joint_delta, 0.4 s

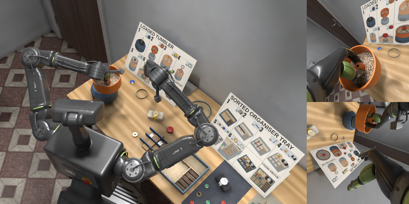R joints 114 43 -73 109 88 -74 -46, 497 -113 358, 82 -17 -55, -1 95 -31, 96, tips 15 -12 123, 21 106 124, 4 106 125, -13 107 122, -28 104 102. L joints 130 36 -101 121 87 -99 109, 419 144 240, 3 1 -100, -87 -49 -4, 20, tips 15 -30 124, 23 -65 125, 6 -66 125, -10 -43 56, -22 -42 51. Torso joints 318. Base. Camera -410 -533 1522, 51 26 -82, 44 -90 -1

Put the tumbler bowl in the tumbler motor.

R500500500501499500501500t500500500i500500500r500500500 L506594471427449527338485t503469487i498516495m500516493r500500500l501501501 B500500500
